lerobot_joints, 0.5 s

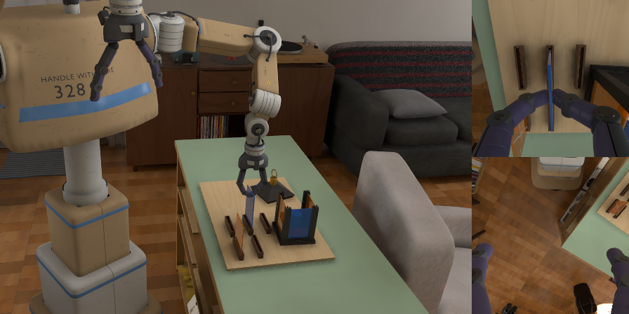R joints 150 -12 -118 67 -85 69 65, 343 -52 607, 0 0 -100, 0 100 0, 126, tips 0 -74 146, 0 74 147. L joints 81 64 -122 107 -51 -15 10, 275 419 144, 0 0 -100, 49 87 0, 0, tips 0 7 144, 0 -5 144. Torso joints 641. Base. Camera 1147 -553 939, -62 64 -46, 69 72 6
{"right_j1.pos": 149.8, "right_j2.pos": -12.0, "right_j3.pos": -118.5, "right_j4.pos": 66.8, "right_j5.pos": -85.1, "right_j6.pos": 68.9, "right_j7.pos": 65.4, "right_grip.pos": 100, "right_thumb_x.pos": 0.0, "right_thumb_y.pos": -74.4, "right_thumb_z.pos": 146.1, "right_index_x.pos": 0.0, "right_index_y.pos": 73.6, "right_index_z.pos": 146.7, "left_j1.pos": 80.7, "left_j2.pos": 64.3, "left_j3.pos": -122.2, "left_j4.pos": 107.2, "left_j5.pos": -51.3, "left_j6.pos": -15.4, "left_j7.pos": 9.7, "left_grip.pos": 0, "left_thumb_x.pos": 0.0, "left_thumb_y.pos": 7.1, "left_thumb_z.pos": 143.5, "left_index_x.pos": 0.0, "left_index_y.pos": -5.5, "left_index_z.pos": 143.9, "t1.pos": 641.1, "forward.pos": 0.0, "left.pos": 0.0, "turn_left.pos": 0.0}

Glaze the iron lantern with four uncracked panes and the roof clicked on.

{"right_j1.pos": 149.8, "right_j2.pos": -12.1, "right_j3.pos": -118.5, "right_j4.pos": 66.7, "right_j5.pos": -85.0, "right_j6.pos": 68.9, "right_j7.pos": 65.4, "right_grip.pos": 100, "right_thumb_x.pos": 0.0, "right_thumb_y.pos": -74.4, "right_thumb_z.pos": 146.1, "right_index_x.pos": 0.0, "right_index_y.pos": 73.6, "right_index_z.pos": 146.8, "left_j1.pos": 88.8, "left_j2.pos": 70.2, "left_j3.pos": -116.6, "left_j4.pos": 115.9, "left_j5.pos": -64.3, "left_j6.pos": -12.1, "left_j7.pos": 32.8, "left_grip.pos": 0, "left_thumb_x.pos": 0.0, "left_thumb_y.pos": -19.5, "left_thumb_z.pos": 125.9, "left_index_x.pos": 0.0, "left_index_y.pos": 32.6, "left_index_z.pos": 115.0, "t1.pos": 641.1, "forward.pos": 0.0, "left.pos": 0.0, "turn_left.pos": 0.0}
